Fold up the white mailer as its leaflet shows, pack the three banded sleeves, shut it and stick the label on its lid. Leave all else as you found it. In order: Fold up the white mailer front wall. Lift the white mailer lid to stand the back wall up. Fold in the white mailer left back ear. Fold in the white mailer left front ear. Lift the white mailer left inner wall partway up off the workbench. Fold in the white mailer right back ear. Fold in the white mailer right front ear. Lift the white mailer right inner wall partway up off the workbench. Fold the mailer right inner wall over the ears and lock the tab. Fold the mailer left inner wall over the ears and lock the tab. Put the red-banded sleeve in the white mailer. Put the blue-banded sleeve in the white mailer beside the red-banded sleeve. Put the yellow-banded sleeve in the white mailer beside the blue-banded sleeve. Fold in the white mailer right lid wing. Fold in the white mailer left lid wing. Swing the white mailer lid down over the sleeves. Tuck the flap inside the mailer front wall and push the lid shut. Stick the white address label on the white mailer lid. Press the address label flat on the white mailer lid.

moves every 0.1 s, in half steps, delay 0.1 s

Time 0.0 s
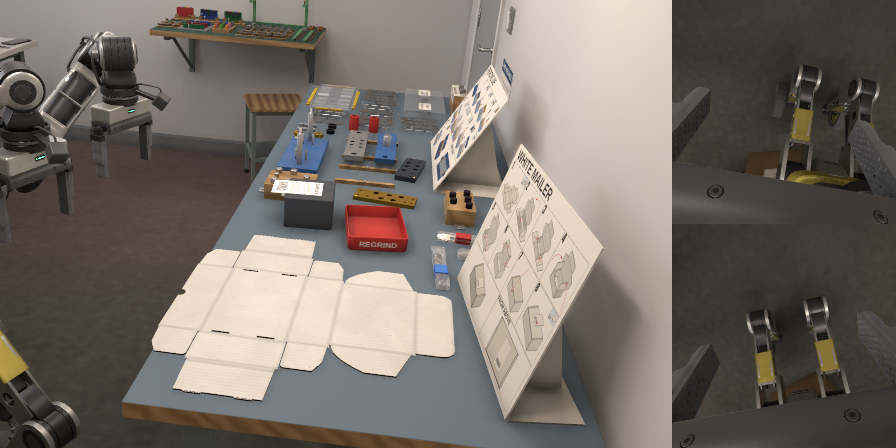C526 R394623486500600500458500409110e332581451 L405625562500600500458500409110e376586626

hold
R500496500 L500496500
R500486500e500486500 L500486500e500486500
R500470500e500468500 L500470500e500470500
R500456500e500458500 L500458500e500458500
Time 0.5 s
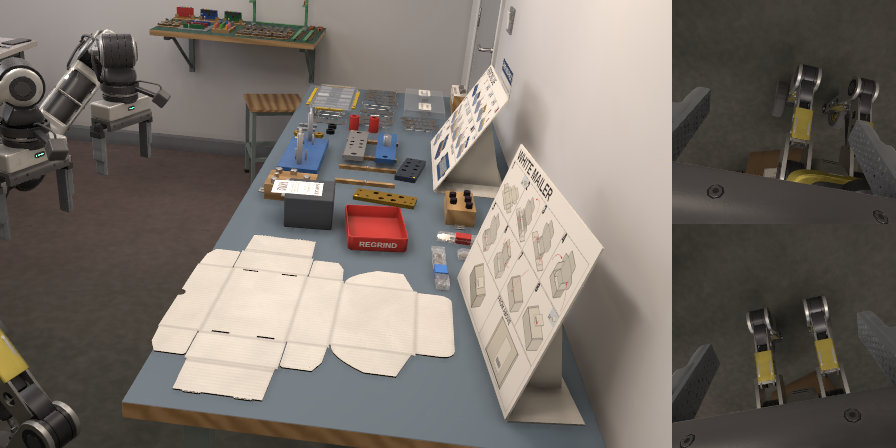C526 R394620486500600500458500409110e332580451 L405623562500600500458500409110e376586625

R500448500e501456503 L500448500e499454497
R500450500e501456503 L500448500e499454497
R500456500e500458500 L500456500e500456500
R500456500e500458500 L500458500e500458500
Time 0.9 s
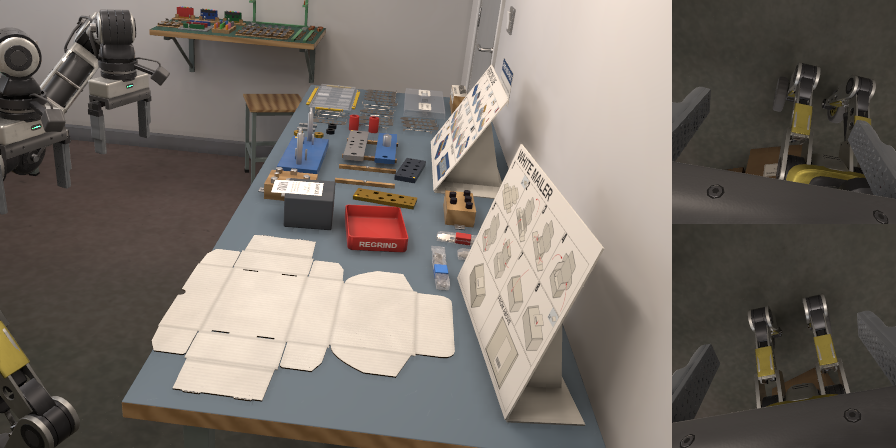C526 R394610486500600500458500409110e332571452 L405612562500600500458500409110e376576625

R500458500e500458500 L500458500e500458500
R500460500e500458500 L500460500e500458500
R500460500e500458500 L500460500e500458500
R500460500e500458500 L500460500e500458500
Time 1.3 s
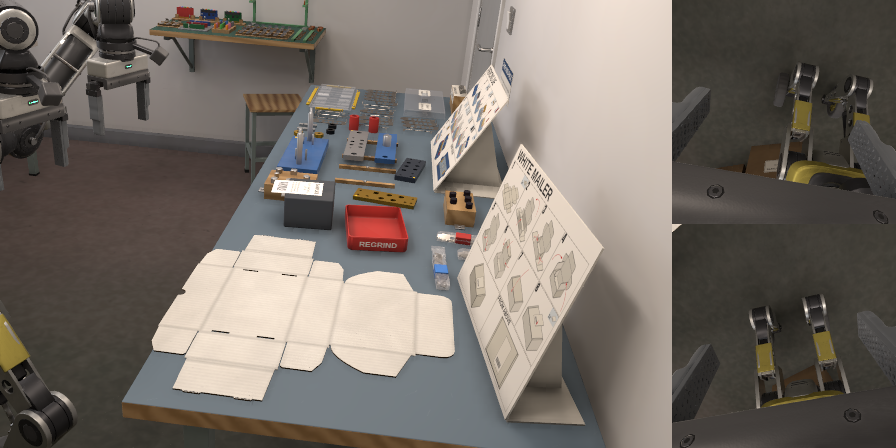C526 R394601486500600500458500409110e332562452 L405604562500600500458500409110e376567625

R500460500e500458500 L500460500e500458500
R500462500e500458500 L500462500e500460500
R500468500e499460497 L500468500e501462503
R500480500e500470496 L500480500e503472504
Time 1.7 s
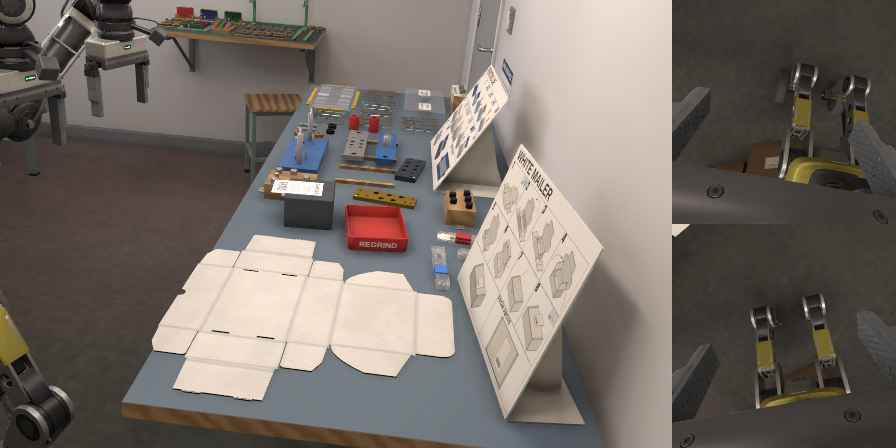C526 R394592487500600500458500409110e332553452 L405595561500600500458500409110e376558625

hold
hold
hold
hold
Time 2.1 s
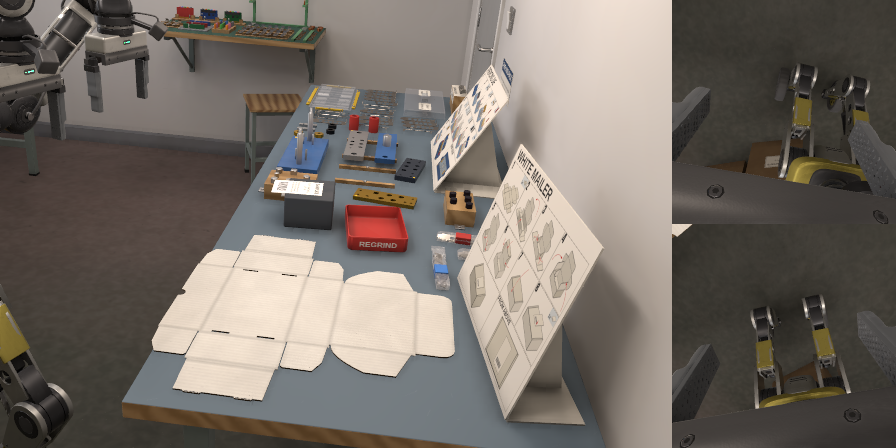C526 R394591486500600500458500409110e332549451 L405594562500600500458500409110e376554626

hold
B500500502
B500500511
B500500524
B500500537
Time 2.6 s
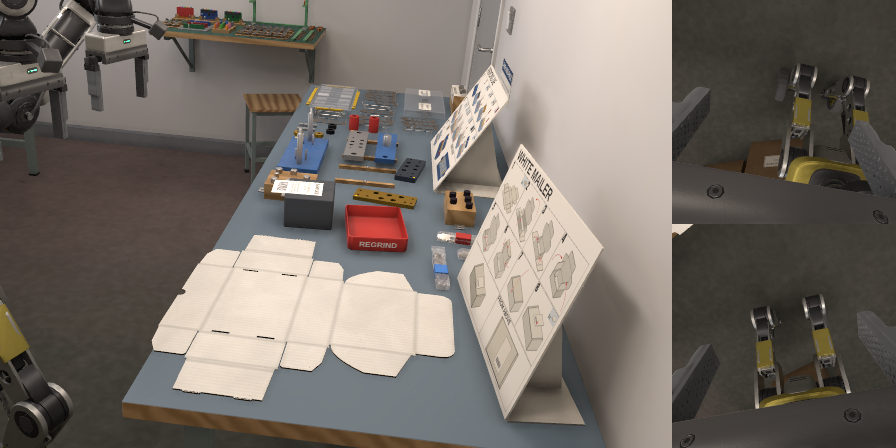C526 R395591488500600500460500408110e333549451 L405594563500600500460500408110e375554626

R501500503 L501500503 B500500549
L499500502 B500500559
B500500567
L499500502 B500500573
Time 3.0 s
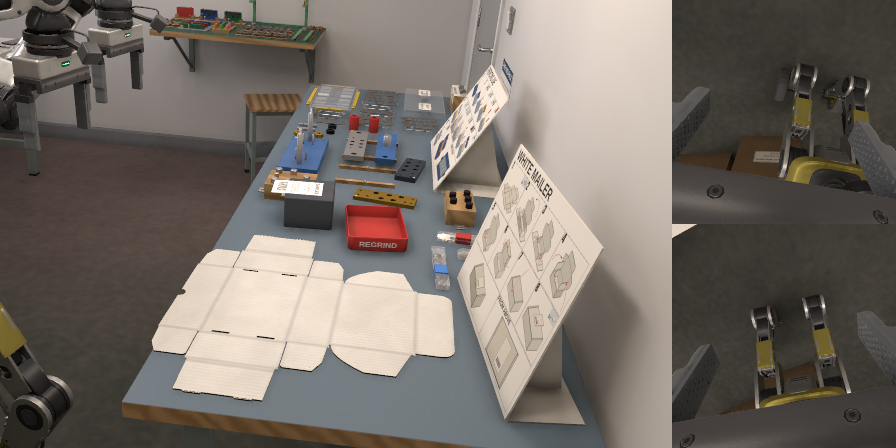C526 R401591502500600500474500403110e345549456 L399594578500600500474500403110e362555635

B500500576
B500500577
B500500575
B500500571
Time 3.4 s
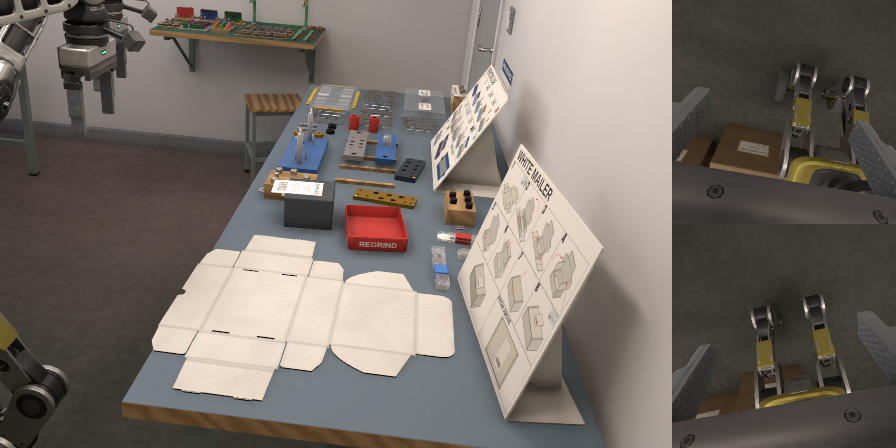C526 R407591525500600500497500400110e362549466 L388594598500600500497500400110e339555645

B500500565
B500500556
B500500546
B500500534
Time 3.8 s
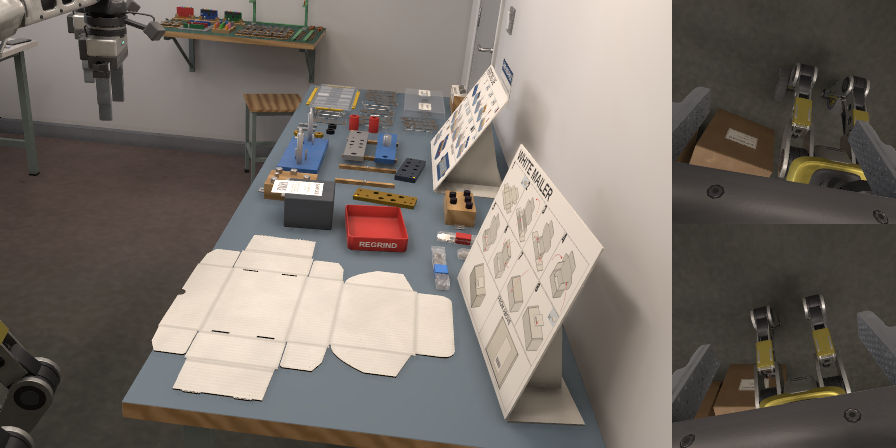C526 R408591543500600500515500401110e375549479 L375594612500600500515500401110e318555649

B500500521
L501500498 B501500507
R501500498 B508500495
B519500486
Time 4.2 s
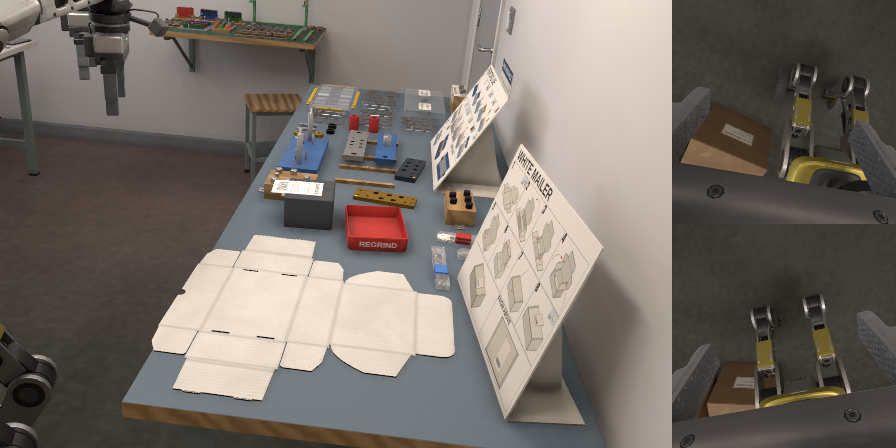C526 R407591549500600500520500402110e379549484 L372594616500600500520500402110e310555650

L504500500 B532499478
R505502498 L507502499 B544499471
L505500498 B553498465
B560498461
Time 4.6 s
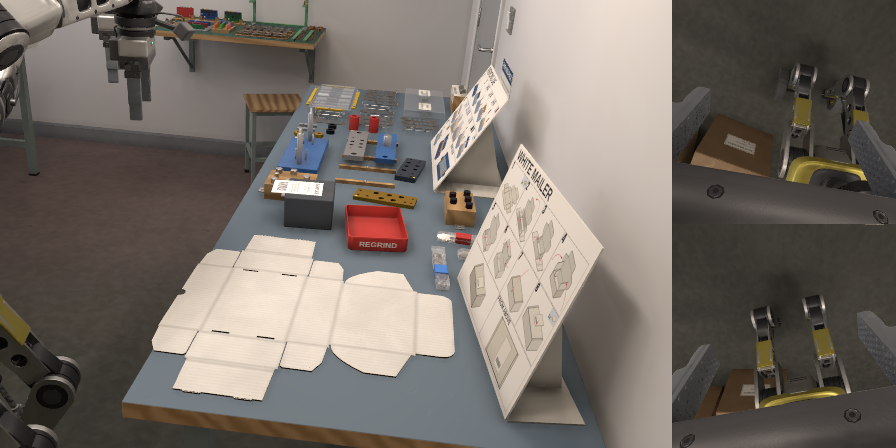C526 R426591542500600500512500401110e392549480 L396593612500600500512500401110e338554652

B564498458
B565498457
B563497458
B558497461
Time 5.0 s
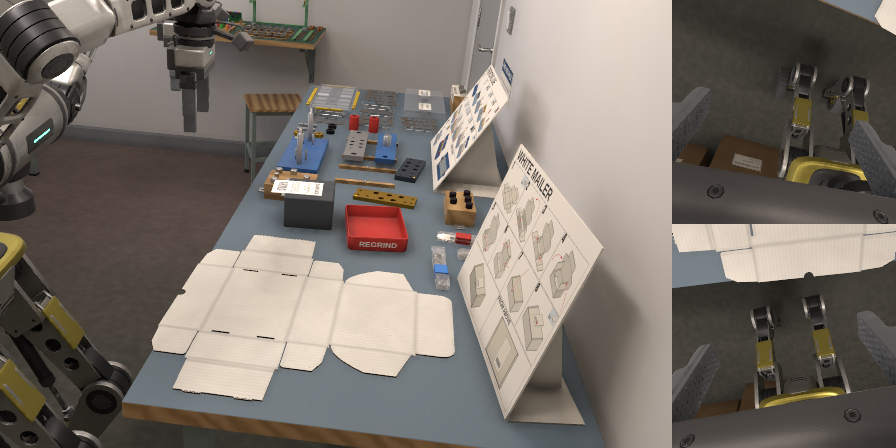C526 R450591533500600500501500400110e407549475 L428594606500600500501500400110e369554651

B550498466
B541499472
B530500480
B517500488
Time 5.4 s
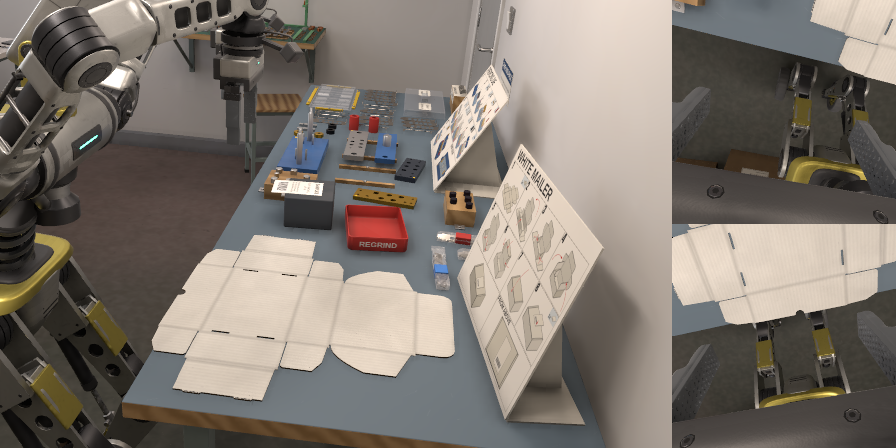C526 R469591522500600500491500400110e422549468 L455594597500600500491500400110e403554647

R496498503
L495498502
hold
hold
